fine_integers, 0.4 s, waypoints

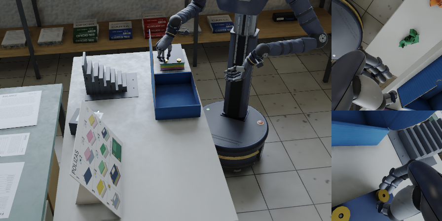R 312 -351 869, -1 -1 -100, 94 -34 -1, 21, tips 15 28 124, 25 63 126, 6 64 126, -10 42 56, -22 41 51. L 389 42 906, 33 -92 -21, 7 -20 98, 24, tips 15 -28 124, 21 -66 125, 4 -66 125, -12 -67 122, -28 -69 109. Base. Camera 2096 474 2046, -71 -33 -62, -41 91 -2
31178,-35075,86901,25663,18109,-151,2073,1541,2782,12443,2459,6322,12563,600,6388,12578,-975,4165,5648,-2178,4148,5124,38906,4162,90563,17630,3034,2484,2376,1526,-2764,12395,2077,-6643,12511,393,-6636,12531,-1225,-6656,12185,-2793,-6918,10871,0,0,0

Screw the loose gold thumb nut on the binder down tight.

31110,-34988,86882,21152,23223,-126,3293,1538,2327,12438,2372,7118,12567,604,7119,12573,-973,4037,5991,-2127,3947,5376,38897,4135,90567,17631,3032,2486,2399,1538,-2742,12398,2074,-6649,12509,390,-6642,12528,-1223,-6662,12182,-2799,-6921,10869,6,-11,4
